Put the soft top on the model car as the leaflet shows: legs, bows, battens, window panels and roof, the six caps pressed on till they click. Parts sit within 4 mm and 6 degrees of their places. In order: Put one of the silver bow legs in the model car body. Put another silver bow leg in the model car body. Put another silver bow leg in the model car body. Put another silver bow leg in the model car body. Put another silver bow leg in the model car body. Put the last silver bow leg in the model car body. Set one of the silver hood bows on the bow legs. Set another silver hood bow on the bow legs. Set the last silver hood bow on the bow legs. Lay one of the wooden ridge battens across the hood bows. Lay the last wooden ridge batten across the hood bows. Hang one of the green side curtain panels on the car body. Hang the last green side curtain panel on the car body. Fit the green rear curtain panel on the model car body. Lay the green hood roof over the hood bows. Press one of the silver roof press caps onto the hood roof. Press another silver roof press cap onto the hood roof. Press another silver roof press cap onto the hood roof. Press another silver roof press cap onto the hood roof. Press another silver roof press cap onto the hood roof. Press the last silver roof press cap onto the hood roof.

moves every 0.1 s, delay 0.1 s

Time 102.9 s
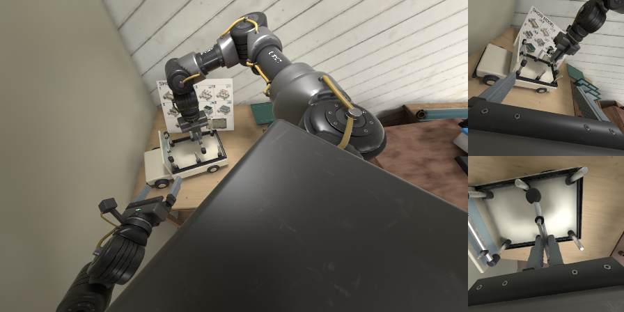C558 R453647362501600500592499539011e507554373 L442621296507538592593464508110e408635183 E448557

R489503503
R497501501
hold
hold
hold
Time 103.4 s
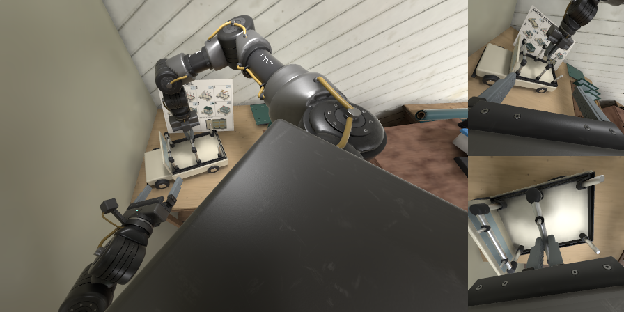C558 R446648364500600500594500534011e501555371 L441621296507538592593464508110e408635183 E448557

R500507501
R500514502
R501517501
R501515500
R501509500
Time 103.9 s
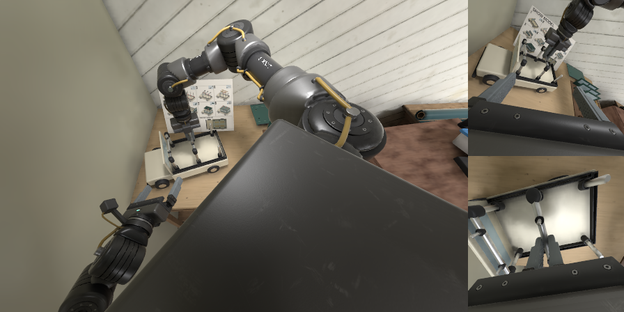C558 R446652365500600500594500534011e500557371 L441621296507538592593464508110e408635183 E448557

R500503500
hold
hold
hold
R500501500501500500511
hold
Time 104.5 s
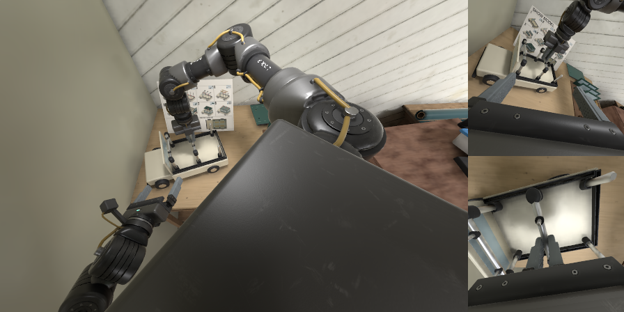C558 R446655365500600500594500534011e500559371 L441621296507538592593464508110e408635183 E448557

hold
hold
hold
hold
R500493500
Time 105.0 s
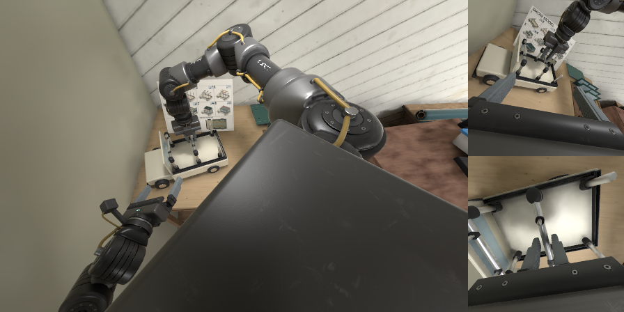C558 R446655365500600501594499534022e500559370 L441621296507538592593464508110e408635183 E448557

R500480500
R502469499
R506464499500499500500e509471505
R516472498500496500500e515471505
R528484496499493500500e525482507
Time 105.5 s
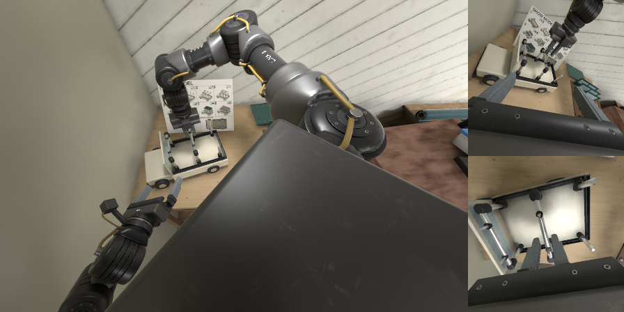C558 R448643364500600501594500535022e503552372 L442621296507538592593464508110e408635183 E448557

R542500494499490499500e536496510
R550509495499487500500e542502509
R554515494500486500500e545507508
R556516493500486500500e548509506
R556516492500486499500
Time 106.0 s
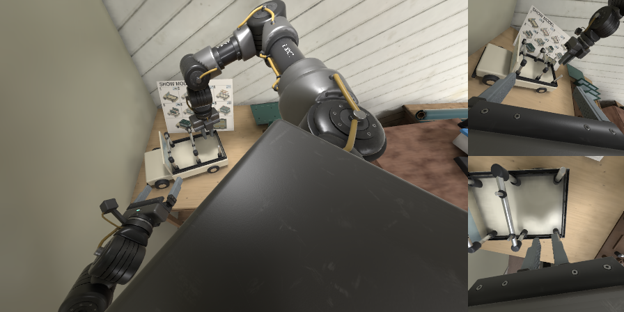C558 R470645361500600501585500553022e520549376 L441621296507538592593464508110e408635183 E448557

R555515493499486499500
R554515493499486500500
R555516493499486500500
R556516493500486500500
R555516493500487500500
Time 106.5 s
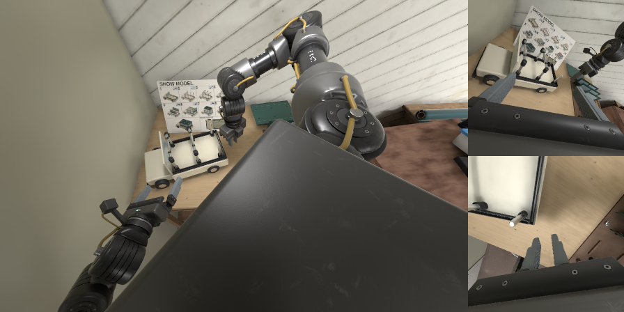C558 R498653358500600500569500573022e546554376 L441621296507538592593464508110e408635183 E448557

R556516493500487500500
R554515493500486500500
R555515492500486500500
R556516492500486500500
R556516493500486500500
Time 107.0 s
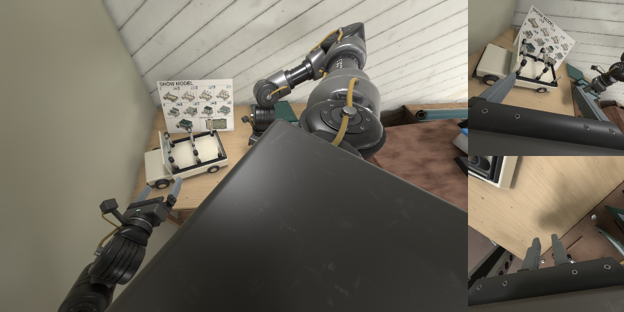C558 R526661354500600500549500587022e574557367 L441621296507538592593464508110e408635183 E448557

R555516494500486500500
R555515493500486500500
R554515493500486500500
R555515493500486500500e528486476
R555515493500486500500e520484483
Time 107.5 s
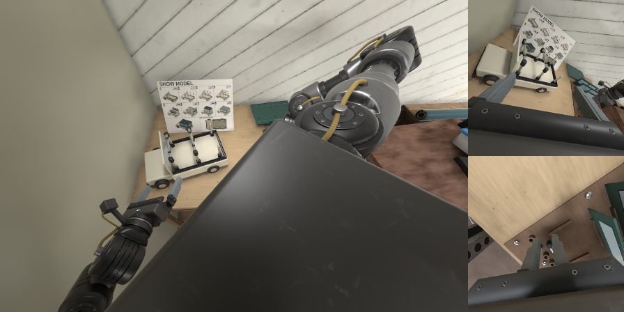C558 R554669351500600500527500596022e596555353 L441621296507538592593464508110e408635183 E448557

R556515493500486500500e513483487
R556515494500485500500e506484493
R554515494500486500500e498490501
R552516494500486500500e493495507
R543515495500489500500e488502511
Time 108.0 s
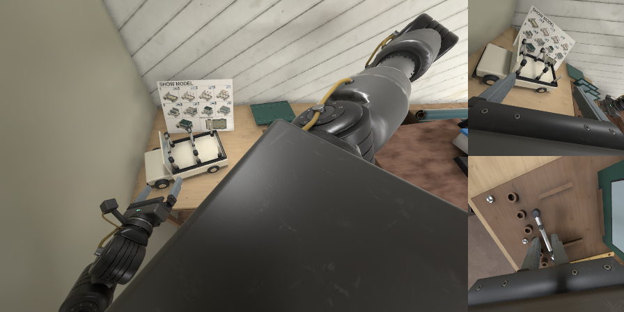C558 R582677348501600500503500600022e601547348 L441621296507538592593464508110e408635183 E448557

R531514497501492500500e489508511
R517510497500496500500e493508507
R506504499500498500500e497504503
hold
hold
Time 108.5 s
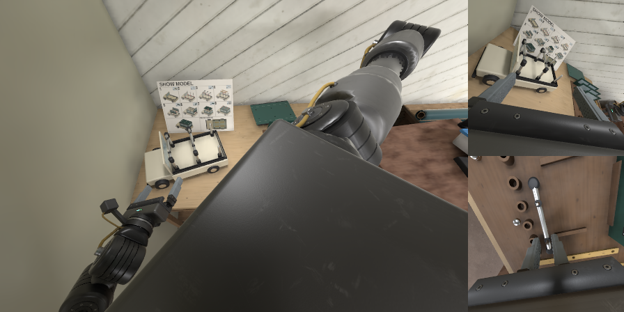C558 R594683346501600500492500600022e597550351 L441622296507538592593464508110e408636182 E448557

hold
R499508500500501501500
R500516499
R500524499
R500526499
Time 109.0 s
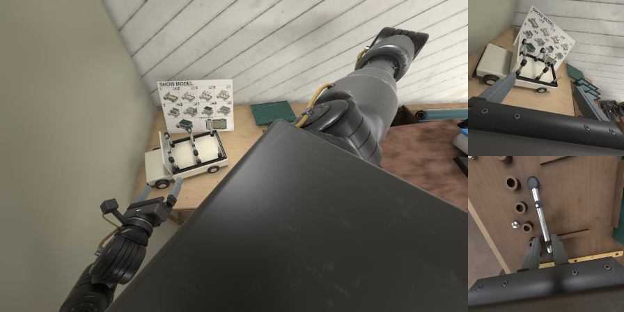C558 R593687346500600500493500600022e595553353 L441622296507538592593464508110e409636183 E448557

R499522500
R500515500
hold
R500502499
hold
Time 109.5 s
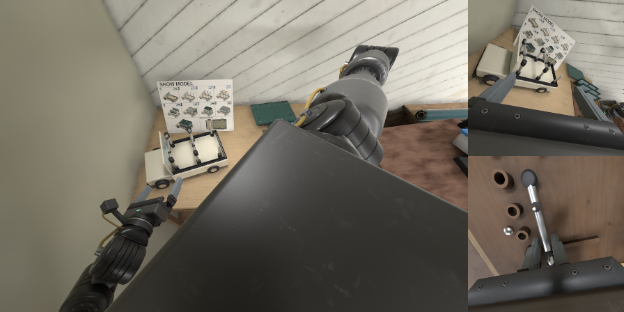C558 R593695346500600500493500600022e590563357 L441622296507538592593464508110e409636182 E448557

R500500500500501500478
hold
hold
hold
hold
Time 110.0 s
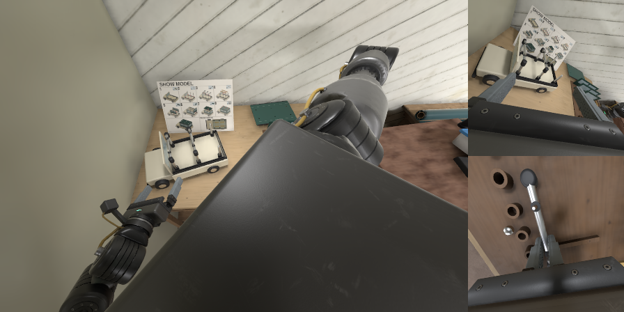C558 R593695346500600500494500600011e590563357 L441622296507538592593464508110e409636183 E448557

hold
R499486499
R498473499
R492464501501502500500e516462490 Le500500500
R483463502500505500500
R469468506500510500500
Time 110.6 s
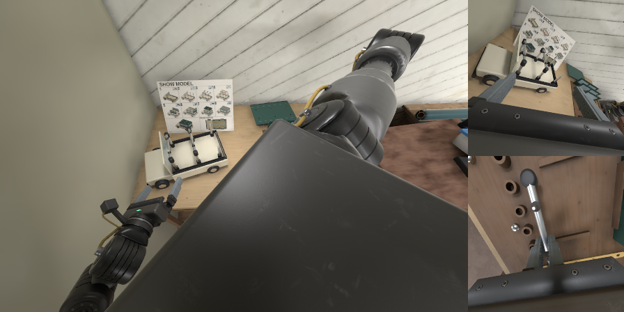C558 R591684346500600501495499600011e594554354 L441622296507538592593464508110e408636183 E448557

R454477509500514501500
R446483510500516500500
R445485511499517500500
R445485511500517500500
R445484510500517500500
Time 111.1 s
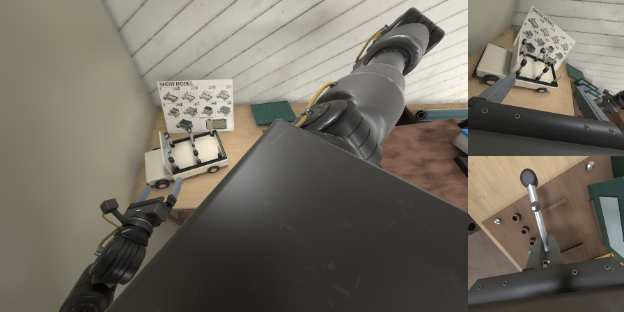C558 R568673351500600500521500598011e596546352 L441622296507538592593464508110e409636182 E448557

R444484509500517500500
R444484510500517500500
R444485511500517500500
R444485511500517500500
R444485510500517499500
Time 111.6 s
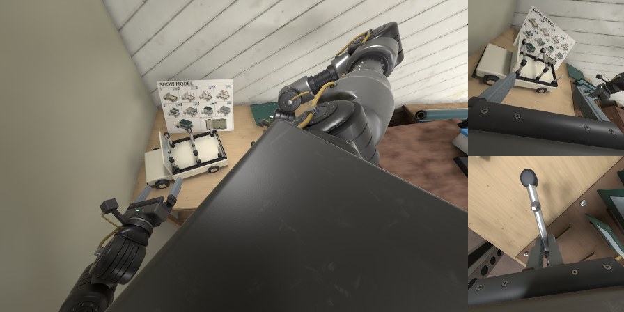C558 R540665356499600501549500587011e589555358 L441622296507538592593464508110e409636183 E448557

R444485510500517499500
R444484510500517500500e456520520
R444484510500517500500e453513520
R444484510500517500500e449508519
R445485510500518499500e446501518
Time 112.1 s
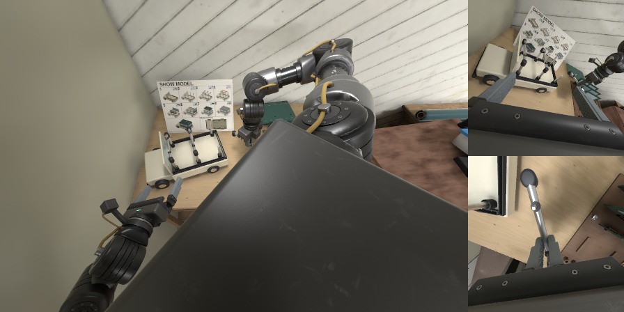C558 R511657362500600501572500569011e569566368 L441622296507538592593464508110e409636183 E448557

R445484510500518499500e444493516
R444484510500517500500e442486513
R445485510500516500500e445481510
R449487509501515500500e447479506
R460492508501512500500e458481503 Le498500501
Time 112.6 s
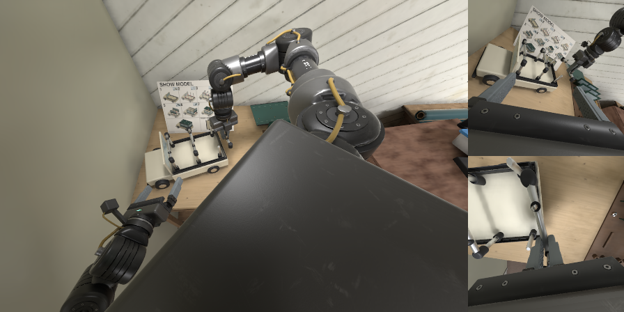C558 R483650367500600500590500544011e542562376 L441622296507538592593464508110e409636182 E448557

R473497505501508501500e471486501
R487501503500505501500e487494500
hold
R501500500500500500500
hold
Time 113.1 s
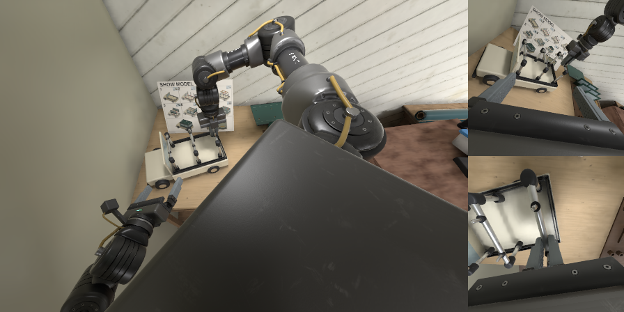C558 R474649369500600500594500534011e528556376 L441622296507538592593464508110e409636182 E448557

hold
R500507499
R501515499499500500500
R502519500
R501516501
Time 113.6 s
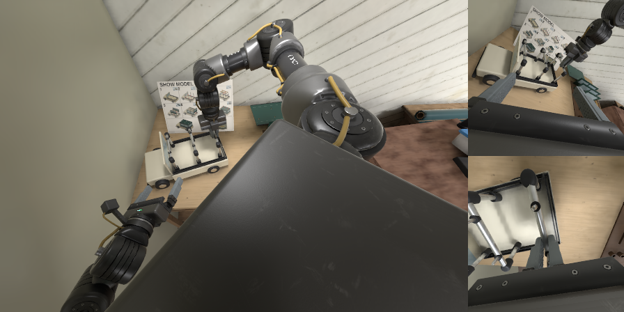C558 R474652369500600500594500535011e528558376 L442622296507538592593464508110e409636182 E448557

R500509500
hold
hold
hold
hold
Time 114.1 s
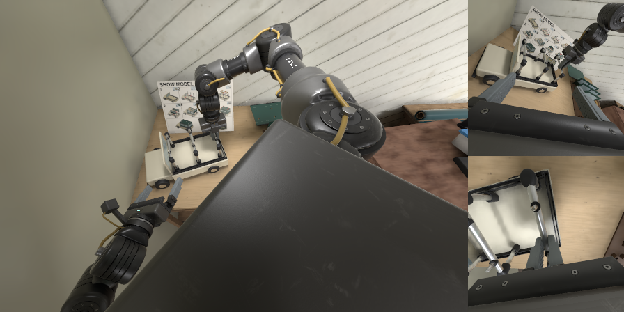C558 R474656369500600500594500535011e528560376 L441622296507538592593464508110e409636182 E448557

R501501501500500500511
hold
R500501500
hold
hold
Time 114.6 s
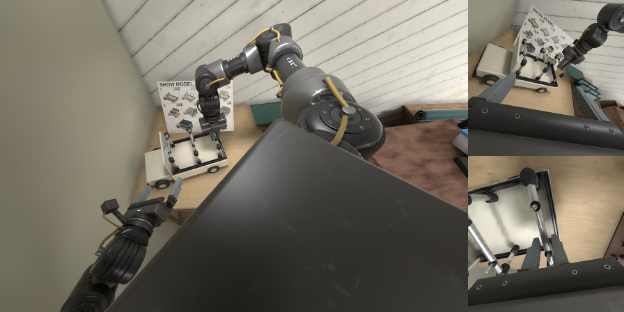C558 R474656369500600500594500535022e528560376 L441622296507538592593464508110e409636182 E448557

hold
R500492499
R500480499
R502468500
R507461499500501500500e512473502
R516466498e517468501
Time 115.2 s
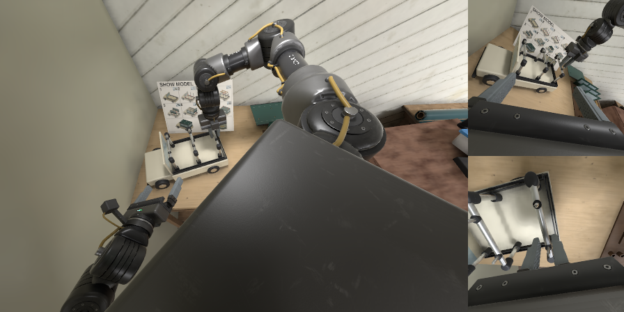C558 R474649369500600500594500535022e529557376 L441622296507538592593464508110e409636182 E448557

R527481498500502500500e524476499
R538497497500502500516e534490498
R548510496500503500500
R553516496500503500500
R555518496499503499500
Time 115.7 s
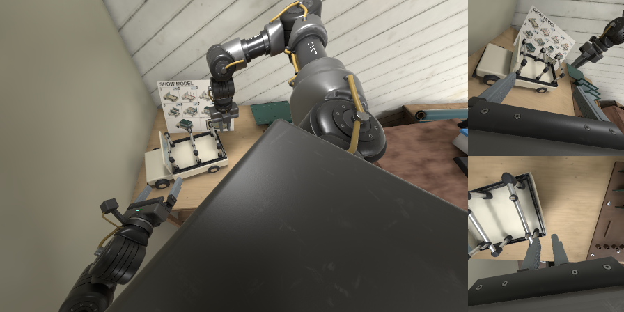C558 R489641368499600500595500531022e544548376 L442622296507538592593464508110e409636183 E448557

R555518496500503499500
R555518495500503500500
R555518494500503500500
R555517495500503500500
R555518496500503500500
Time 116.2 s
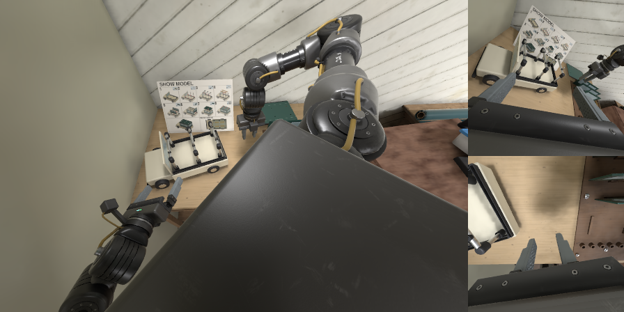C558 R517650365500600500597500526038e571554369 L442622296507538592593464508110e409636183 E448557

R555518496500503500500
R554518495500503500500
R555517495500503500500
R554517496500504500500
R554518495500504500500
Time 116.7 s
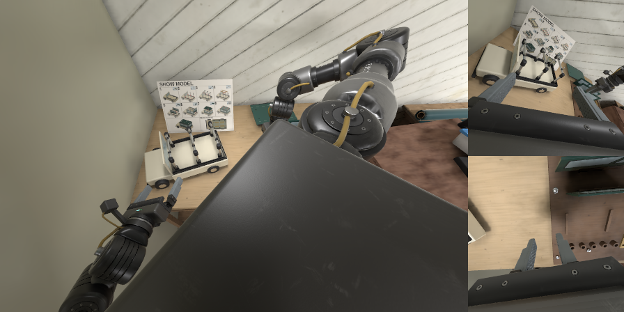C558 R545660363500600500598500521038e594555354 L441622296507538592593464508110e408636183 E448557

R554518496501503500500
R555517496501503500500e525496470
R554517496501503500500e521497473
R555517495500503500500e519498475
R555517496500503500500e515499479 Le498500501
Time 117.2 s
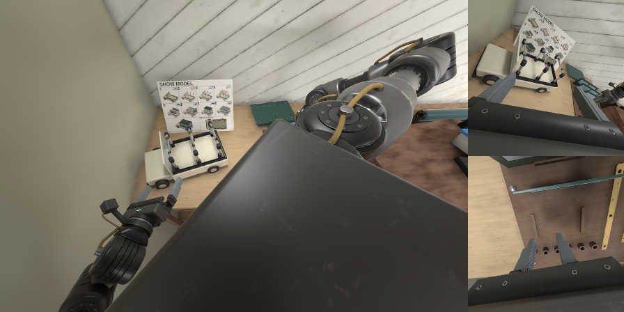C558 R572669361500600500599500515038e608553340 L441622296507538592593464508110e408636183 E448557

R554517496500503500500e512501481
R554518496501503500500e509503485
R554518496501503499500e509508484
R554517497501503499500e514519474
R551517497500503500500e518535460
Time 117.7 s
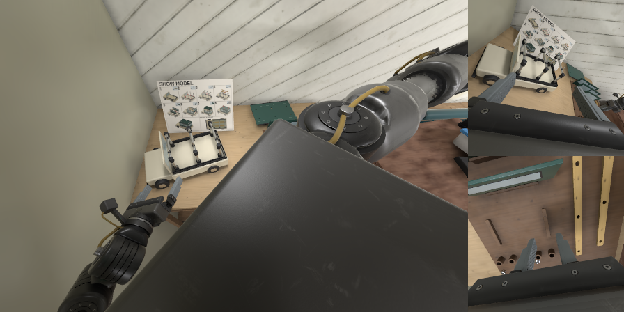C558 R600678359500600500599500510038e614554331 L441621296507538592593464508110e408635183 E448557

R543518495500503500500e515541459
R529516495e507534472
R516510498e502521486
R506504500e500510495
hold
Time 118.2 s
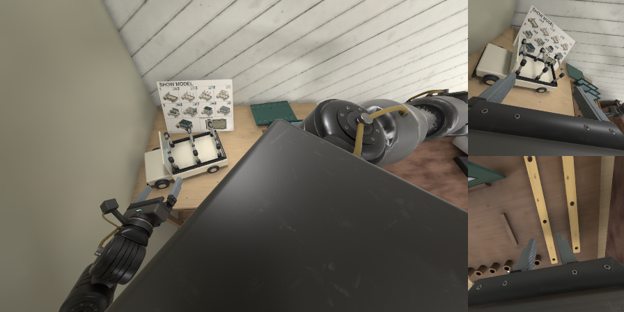C558 R619686357500600500600500507038e619570316 L441622296507538592593464508110e408636183 E448557

hold
hold
hold
R500500500
R500504500500501500500e500507496
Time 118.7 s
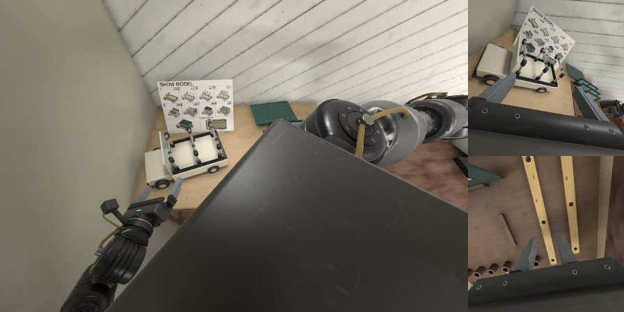C558 R619687357500600500600499507038e619571316 L441622296507538592593464508110e409636182 E448557

R500510499e499519492
R501517499e496530489
R501523499500500501500e492537489
R500523498e492532492
R499518499e493525495
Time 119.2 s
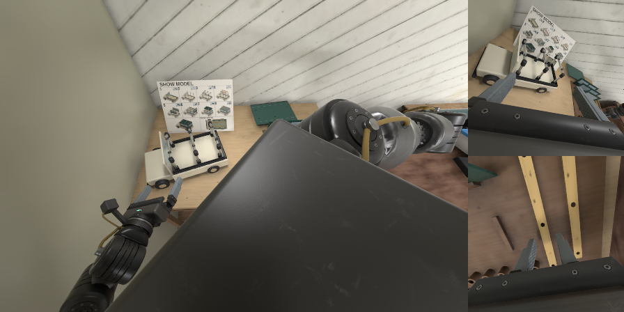C558 R620693357500600500600500506038e618581312 L441622296507538592593464508110e409636182 E448557

R499509500e496513498
R500504500e498505499
Re499502500
hold
R500500500500500500462
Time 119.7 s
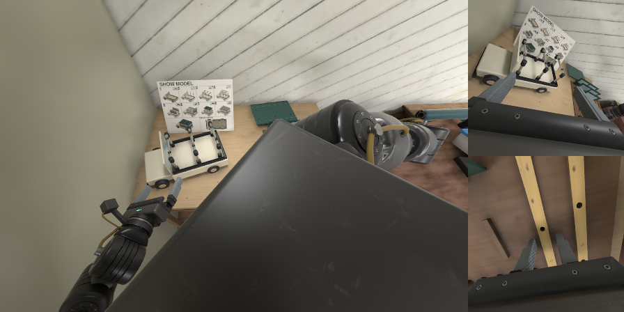C558 R619698357500600500600500506038e616588310 L442622296507538592593464508110e409635183 E448557

hold
hold
hold
hold
hold
